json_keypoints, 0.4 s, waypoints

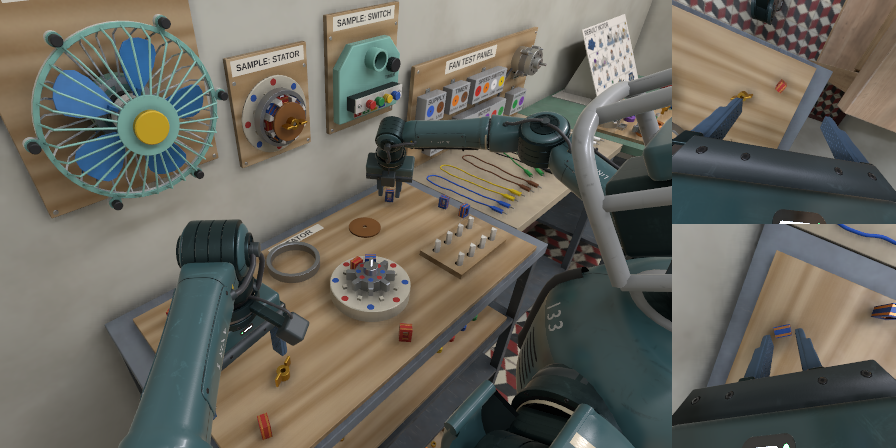R 657 -271 49, 22 -30 -93, -81 -59 -1, 32. L 369 330 158, -1 0 -100, -14 99 0, 110. Base. Camera 39 463 642, 60 -54 -59, -67 -74 -1
{"right": {"points": [630.5, -235.7, 160.8, 678.2, -255.7, 49.5, 636.1, -286.5, 49.1]}, "left": {"points": [369.8, 330.6, 277.6, 359.7, 394.8, 157.5, 378.5, 266.1, 157.6]}, "base": [0.0, 0.0, 0.000]}

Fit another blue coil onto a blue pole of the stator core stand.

{"right": {"points": [633.4, -240.3, 146.1, 681.2, -260.3, 34.8, 639.0, -291.1, 34.4]}, "left": {"points": [369.9, 330.5, 277.8, 359.8, 394.7, 157.8, 378.6, 266.0, 157.9]}}
